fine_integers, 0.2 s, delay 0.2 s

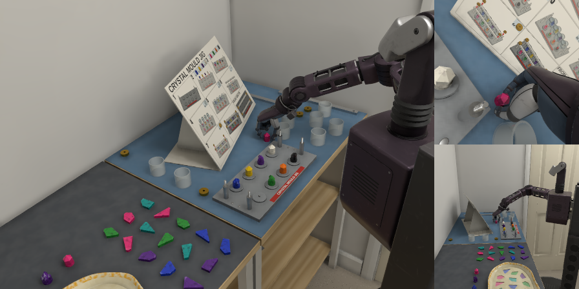R 581 -26 17, 0 -1 -100, 70 71 -1, 15, tips 13 20 104, 13 59 105, 5 36 62, -9 34 55, -18 32 50. Base. Camera -375 555 759, 76 -32 -57, -42 -90 -6
58142,-2605,1667,11897,29064,-102,1490,1295,1994,10430,1273,5879,10536,483,3610,6212,-861,3379,5541,-1837,3223,4992,0,0,0

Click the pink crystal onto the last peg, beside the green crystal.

58160,-2614,1688,11900,29059,-100,538,1298,2544,10429,1284,5096,10539,474,3616,6228,-869,3378,5521,-1820,3232,4996,-2,1,1
